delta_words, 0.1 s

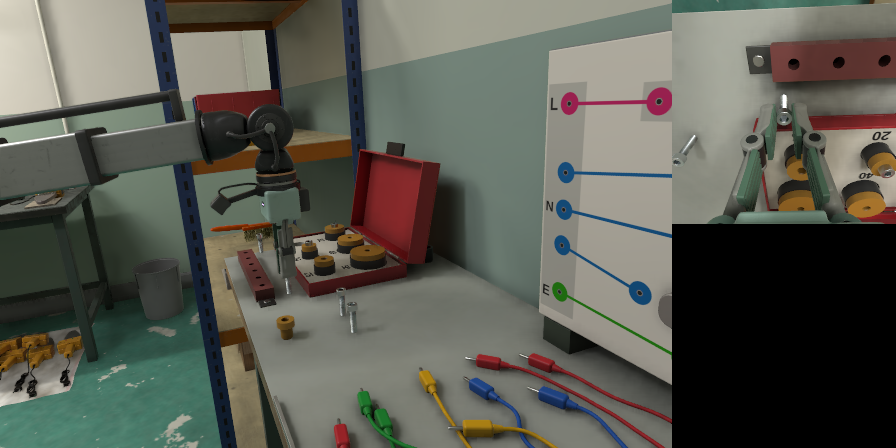R -104 260 719, 0 100 0, -33 0 95, 14. Camera 310, -2 26 97, 100 8 0

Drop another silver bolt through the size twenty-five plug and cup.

R right 0 close 14
